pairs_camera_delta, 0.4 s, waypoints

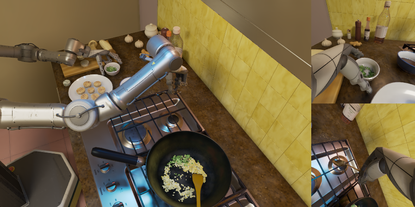R 82 -48 959, 5 89 45, 63 -38 68, 0, tips 18 40 122, 20 56 124, 7 48 72, -11 45 63. L -252 -205 1330, 51 80 31, -72 59 -36, 104, tips 9 11 133, 26 -112 135, 7 -112 136, -11 -43 71. Camera 1814, 1 -65 -76

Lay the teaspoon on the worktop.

R: position x=-23 y=-38 z=+86 rotation rx=+12.2 ry=-7.0 rz=+4.4 grip=+1 thumb thumb_x=+0 thumb_y=+5 thumb_z=-2 index index_x=+1 index_y=-6 index_z=-3 middle middle_x=+0 middle_y=+0 middle_z=-1 ring ring_x=+0 ring_y=+0 ring_z=+0 | L: position x=-1 y=-2 z=-2 thumb thumb_x=+0 thumb_y=+0 thumb_z=+0 index index_x=+0 index_y=+0 index_z=+1 middle middle_x=+0 middle_y=+0 middle_z=+0 ring ring_x=+0 ring_y=+0 ring_z=+0
